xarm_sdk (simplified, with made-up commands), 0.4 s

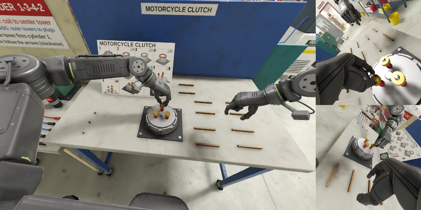R 425 -251 152, 0 0 -100, 34 94 0, 27, tips 13 12 105, 12 66 105, 5 37 62, -8 34 55, -18 33 50. L 499 26 110, 0 -2 -100, -3 100 -2, 4, tips 12 -35 103, 23 -55 107, 5 -49 106, -9 -34 55, -18 -33 50. Base. Camera 131 7 508, 66 7 -75, 10 -99 0
right.set_servo_cartesian([425.2, -250.8, 151.9, 179.7, 0.2, 160.0])
right.set_gripper_position(280)
right.move_thumb(12.7, 12.1, 104.5)
right.move_index(12.4, 65.9, 104.9)
right.move_middle(5.3, 36.6, 62.0)
right.move_ring(-8.3, 33.8, 55.4)
right.move_little(-18.0, 32.9, 50.1)
left.set_servo_cartesian([499.4, 25.9, 110.3, -178.8, 0.2, -178.2])
left.set_gripper_position(46)
left.move_thumb(12.4, -34.7, 103.4)
left.move_index(22.7, -54.7, 107.0)
left.move_middle(5.3, -48.5, 105.8)
left.move_ring(-8.6, -33.8, 55.2)
left.move_little(-18.0, -33.0, 50.2)
base.move(0.0, 0.0, 0.0)

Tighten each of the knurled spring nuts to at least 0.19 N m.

right.set_servo_cartesian([425.0, -250.9, 151.5, 179.7, 0.1, 160.0])
right.set_gripper_position(283)
right.move_thumb(12.5, 11.9, 104.5)
right.move_index(12.4, 66.1, 105.0)
right.move_middle(4.5, 36.6, 62.2)
right.move_ring(-7.5, 33.8, 55.3)
right.move_little(-17.7, 32.2, 50.2)
left.set_servo_cartesian([494.0, 26.0, 91.3, -180.1, -0.1, -188.0])
left.set_gripper_position(36)
left.move_thumb(13.0, -31.7, 104.7)
left.move_index(20.1, -46.4, 105.3)
left.move_middle(5.4, -49.7, 106.9)
left.move_little(-17.7, -33.0, 50.3)
base.move(0.2, 0.0, 0.0)
